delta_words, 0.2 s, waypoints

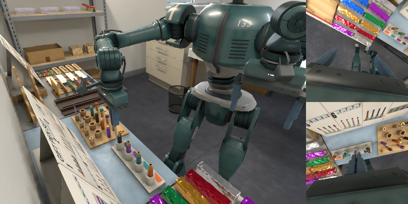R -117 380 520, 0 100 0, -60 0 80, 4. L 260 254 388, 0 100 0, -80 0 60, 110. Base. Camera 1355, 1 51 86, 100 -2 0

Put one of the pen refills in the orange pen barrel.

R right 39 up 8 near 31 tipaway 0 close 4 L right 0 B500500500
